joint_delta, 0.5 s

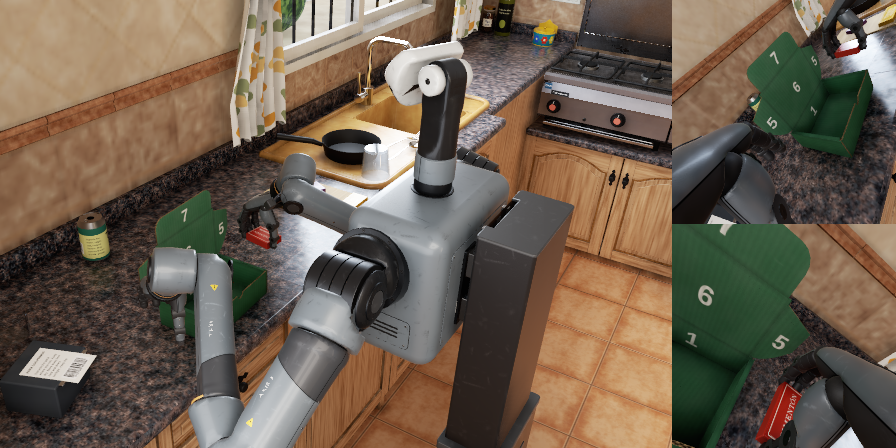R joints 15 24 -24 121 7 -93 40, 545 -172 1015, -1 0 -100, 100 -9 -1, 65, tips 17 6 124, 27 88 124, 6 88 124, -16 88 121. L joints -3 51 -9 142 45 -74 17, 460 203 1049, 6 -4 -100, -87 49 -7, 96, tips 17 13 122, 29 -106 123, 6 -107 124, -18 -107 121. Torso joints 747. Base. Camera -345 917 1866, 46 -73 -50, -84 -55 4

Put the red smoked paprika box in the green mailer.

R589408358422443488563486t501510500i499493500m500497500r500498500 L500500501501501500500500t500500500i500500500m500500500r500500500 B500500500
